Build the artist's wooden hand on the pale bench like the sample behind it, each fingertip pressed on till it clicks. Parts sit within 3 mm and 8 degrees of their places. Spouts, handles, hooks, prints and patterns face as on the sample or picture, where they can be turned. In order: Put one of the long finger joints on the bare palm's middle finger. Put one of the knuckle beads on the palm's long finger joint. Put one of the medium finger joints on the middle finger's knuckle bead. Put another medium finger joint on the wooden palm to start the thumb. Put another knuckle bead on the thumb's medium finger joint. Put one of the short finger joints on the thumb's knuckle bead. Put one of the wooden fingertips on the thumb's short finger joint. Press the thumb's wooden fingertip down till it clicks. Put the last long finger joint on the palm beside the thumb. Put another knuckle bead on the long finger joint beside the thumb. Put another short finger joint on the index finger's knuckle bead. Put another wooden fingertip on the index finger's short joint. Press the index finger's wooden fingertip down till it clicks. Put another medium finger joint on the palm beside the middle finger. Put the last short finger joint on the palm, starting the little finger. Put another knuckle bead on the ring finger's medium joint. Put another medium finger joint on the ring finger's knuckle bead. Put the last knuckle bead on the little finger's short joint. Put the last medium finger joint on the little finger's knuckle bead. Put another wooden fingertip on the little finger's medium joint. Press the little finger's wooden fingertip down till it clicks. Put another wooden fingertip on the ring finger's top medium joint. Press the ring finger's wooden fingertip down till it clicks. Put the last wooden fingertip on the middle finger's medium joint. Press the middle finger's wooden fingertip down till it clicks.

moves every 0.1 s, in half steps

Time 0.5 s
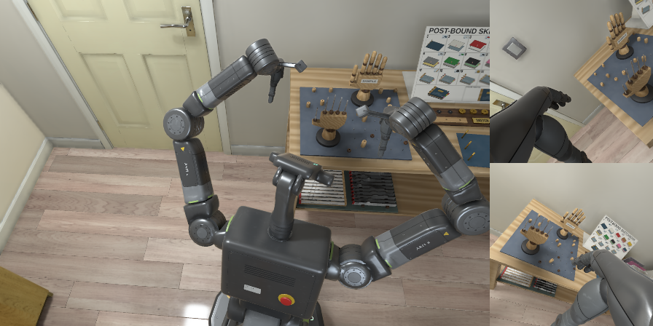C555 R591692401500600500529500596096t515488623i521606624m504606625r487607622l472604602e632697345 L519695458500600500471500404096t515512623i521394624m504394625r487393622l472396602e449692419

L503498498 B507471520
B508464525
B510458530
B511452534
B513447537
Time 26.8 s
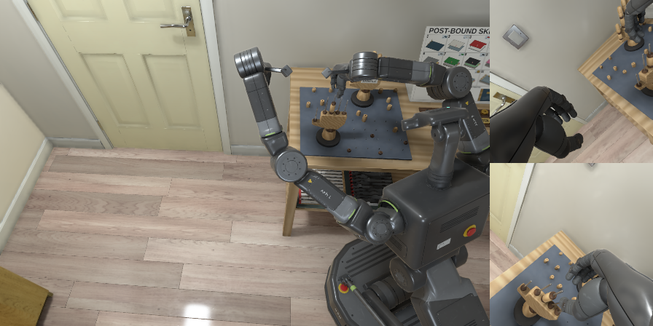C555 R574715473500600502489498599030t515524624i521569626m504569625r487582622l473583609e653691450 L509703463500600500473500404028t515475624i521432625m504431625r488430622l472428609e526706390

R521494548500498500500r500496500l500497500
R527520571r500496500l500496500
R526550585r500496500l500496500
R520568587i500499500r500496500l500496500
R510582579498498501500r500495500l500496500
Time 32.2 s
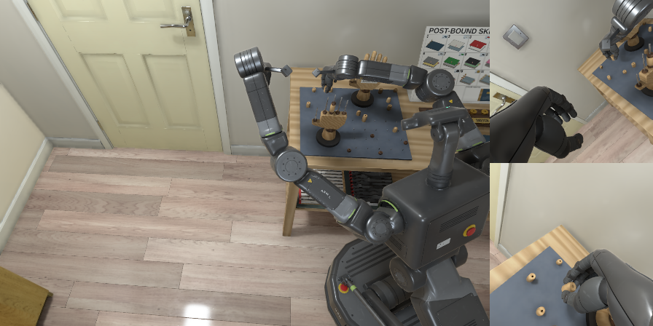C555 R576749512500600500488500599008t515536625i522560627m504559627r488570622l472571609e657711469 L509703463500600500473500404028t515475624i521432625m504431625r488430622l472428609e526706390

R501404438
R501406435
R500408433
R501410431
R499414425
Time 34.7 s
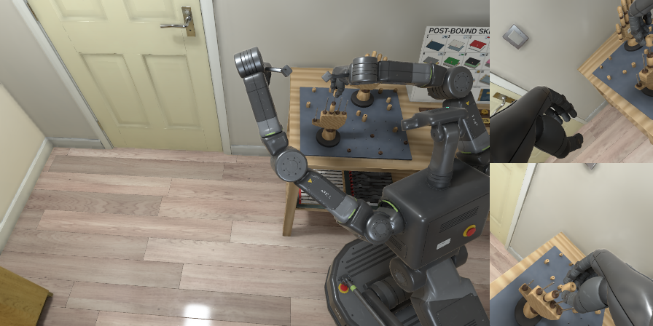C555 R574716471499600505488495599008t515536625i522560627m504559627r488570622l472571609e654691450 L509703463500600500473500404028t515475624i521432625m504431625r488430622l472428609e526706390

R502514499
R502530499
R503540501
R504536500
R503522498
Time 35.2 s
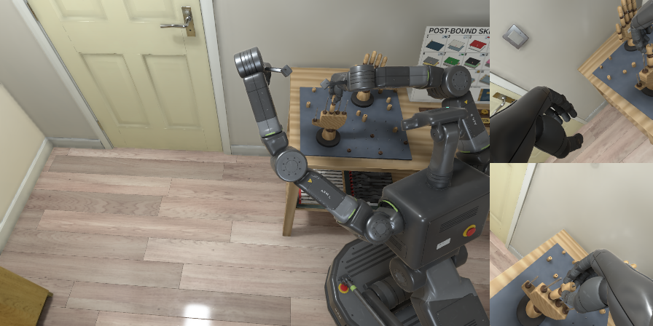C555 R574724471499600505488495599008t515536625i522560627m504559627r488570622l472571609e655693453 L509703463500600500473500404028t515475624i521432625m504431625r488430622l472428609e526706390

hold
hold
hold
Rt499501500i499496499m500496499
R503494498t499500500i500498500m500498500
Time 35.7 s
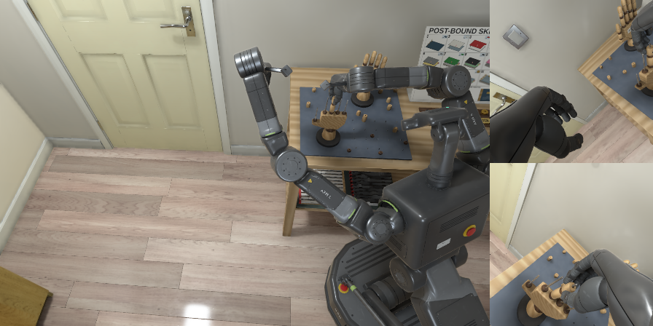C555 R574725471499600505488495599010t515535625i522560627m504559627r488570622l472571609e655693453 L509703463500600500473500404028t515475624i521432625m504431625r488430622l472428609e526706390

R503486498t500500499i500501500m500501500r500501500l500501500
R503474498t500500499i500502500m500502500r500502500l500502500
R503460498t500499499i500502499m500502499r500503500l500503500
R503450501t500498500i500502499m500502499r500503500l500503500
R495456510500498500500t500495500i500506499m500506499r500505500l500505500
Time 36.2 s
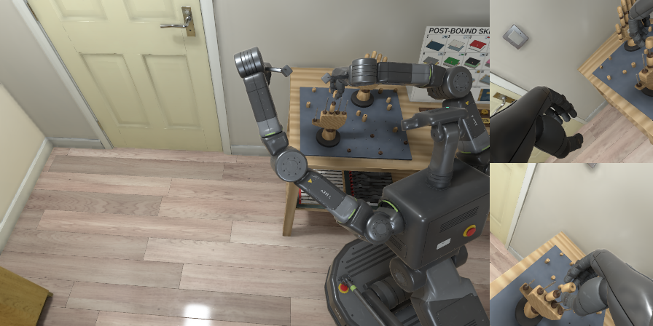C555 R573716471499600505488495599015t515533624i522563626m504562627r488573622l472575609e654691450 L509703463500600500473500404028t515475624i521432625m504431625r488430622l472428609e526706390

R485468524500496500500t500491500i499509499m500509499r500509500l501508500
R469494548500492500500i499506500m500507499r500506500l500507500
R460518571498488501500m500503499r500502500l500503500
R458544582497486499500r500498500l500498500
R463562583498484501500i500499500m500499500r500496500l500496500
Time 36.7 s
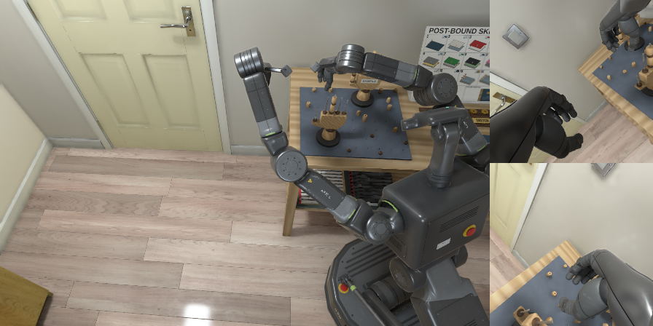C555 R564720487500600502479498598030t515525624i521570626m504570625r488578622l472580609e645697450 L509703463500600500473500404028t515475624i521432625m504431625r488430622l472428609e526706390

R475578576500484500500r500495500l500496500
R487590572500484500500r500495500l500496500
R494598565498484501500r500495500l500496500
R499600562498484501500r500496500l500496500
R501600557498484501500r500497500l500496500
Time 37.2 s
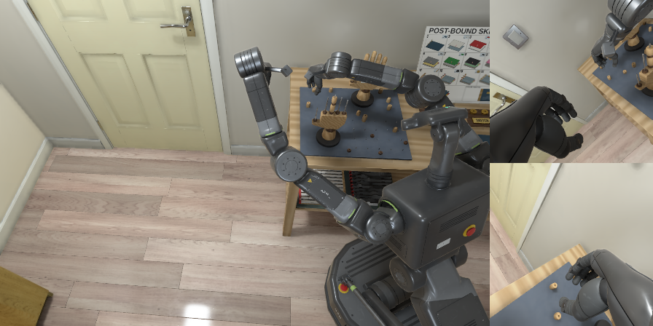C555 R561744504500600501465499594030t515524624i521569626m504569625r488571622l472574609e646711461 L509703463500600500473500404028t515475624i521432625m504431625r488430622l472428609e526706390

R501600554500484500500
R503600553500486500500e505570537
R503594546498488501500e506574532
R503574531498492501500e504560521
R504552517500494500500
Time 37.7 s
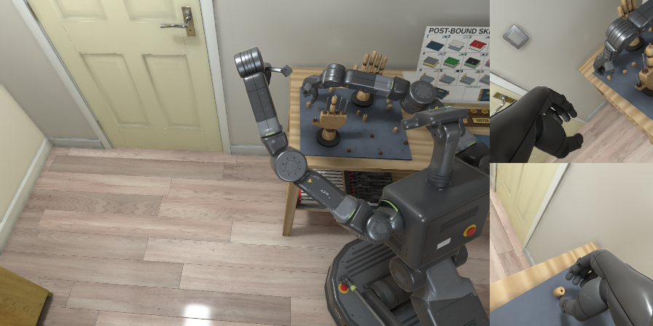C555 R561768516500600500455500589030t515524624i521569626m504569625r488570622l472572609e648726470 L509703463500600500473500404028t515475624i521432625m504431625r488430622l472428609e526706389

R503522505
hold
hold
hold
R502512499
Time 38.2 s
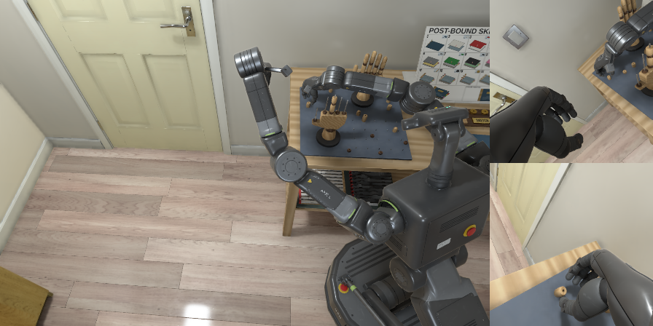C555 R561770516500600500455500589030t515524624i521569626m504569625r488570622l472572609e649728471 L509703463500600500473500404028t515475624i521432625m504431625r488430622l472428609e526706389

R501526497
R502532499
R503528498
R503518498
R503506498
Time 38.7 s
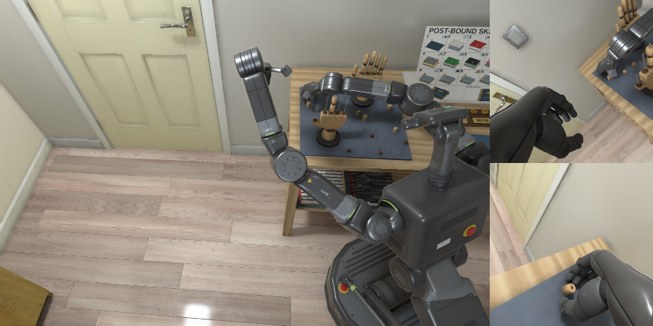C555 R561777516500600500455500589030t515524624i521569626m504569625r488570622l472572609e649731472 L509703463500600500473500404028t515475624i521432625m504431625r488430622l472428609e526706390

hold
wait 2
Rt501507500i500495500m500496500
Rt500508501i501496501m500496501
Rt501508500i500496500m500496500
Rt501507500i500496500m500496501
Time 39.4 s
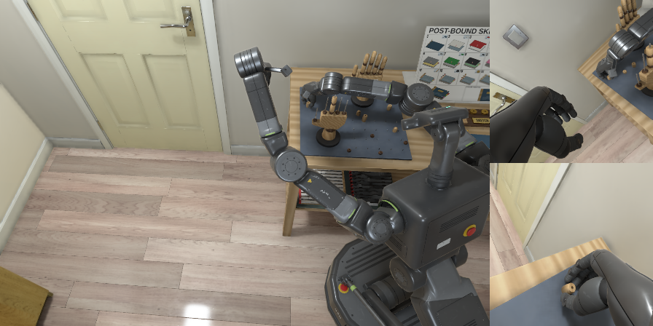C555 R561777516500600500455500589019t515532625i522565626m504565626r488570622l472572609e649731472 L509703463500600500473500404028t515475624i521432625m504431625r488430622l472428609e526706390

Rm500496501
Ri500496500m500496500
Rt500502500i500496500m500494499
Rt500504499m500494498
Rt499506498i499496500m500494498
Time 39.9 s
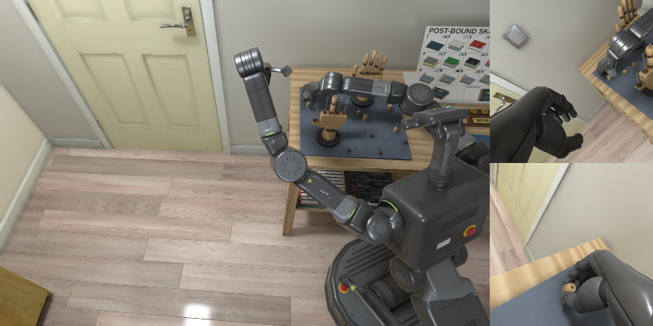C555 R561777516500600500455500589011t516534625i522561627m504560627r488570622l472572609e649731472 L509703463500600500473500404028t515475624i521432625m504431625r488430622l472428609e526706390

Ri499495499m500493497
Rt498507498
Rt498509497m501494498
Rt498511497i500497499
hold
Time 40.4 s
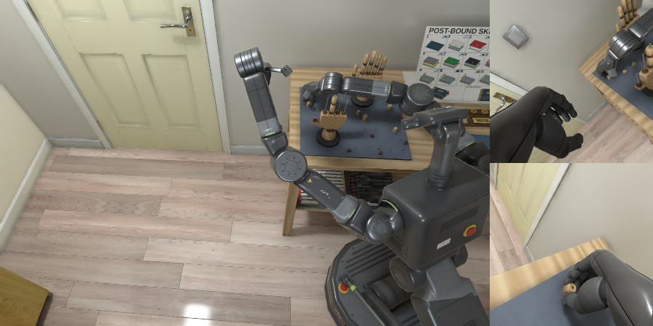C555 R561777516500600500455500589010t515534625i521559627m504559627r488570622l472572609e649731472 L509703463500600500473500404028t515475624i521432625m504431625r488430622l472428609e526706390

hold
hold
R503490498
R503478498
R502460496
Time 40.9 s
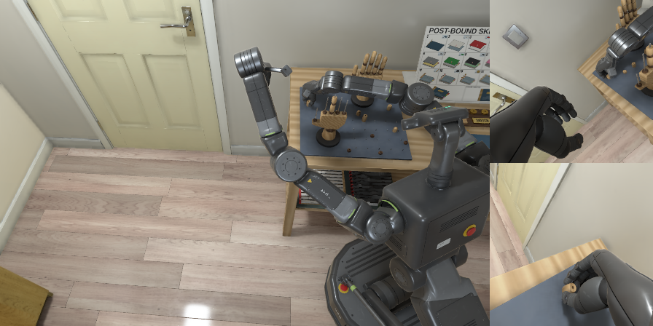C555 R561774516500600500455500589010t514535625i521559627m504560627r488570622l472572609e649730472 L509703463500600500473500404028t515475624i521432625m504431625r488430622l472428609e526706390

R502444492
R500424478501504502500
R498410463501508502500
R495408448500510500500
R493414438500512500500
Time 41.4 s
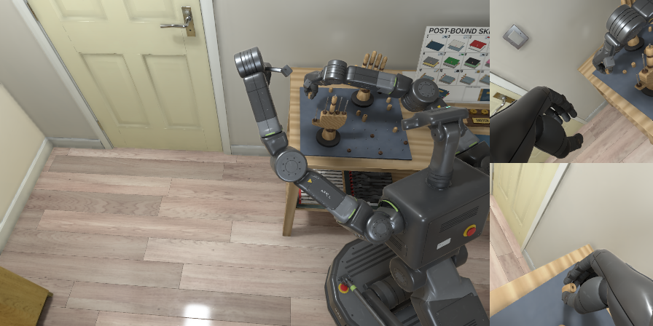C555 R560754508500600500460500592010t514535625i521559627m504560627r488570622l472572609e647721468 L509703463500600500473500404028t515475624i521432625m504431625r488430622l472428609e526706389

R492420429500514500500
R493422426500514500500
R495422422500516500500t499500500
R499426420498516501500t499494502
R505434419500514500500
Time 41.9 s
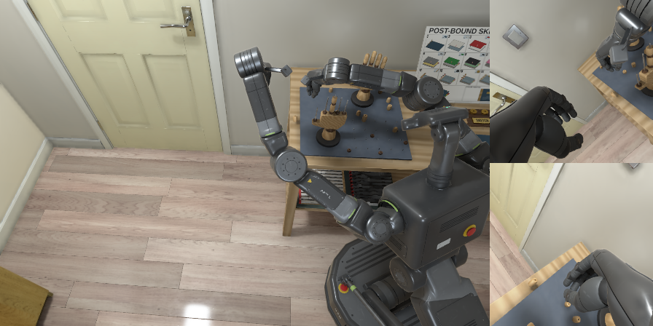C555 R557735489499600500473499596001t513539624i521556626m504553625r488570622l472572609e642709457 L509703463500600500473500404028t515475624i521432625m504431625r488430622l472428609e526706390

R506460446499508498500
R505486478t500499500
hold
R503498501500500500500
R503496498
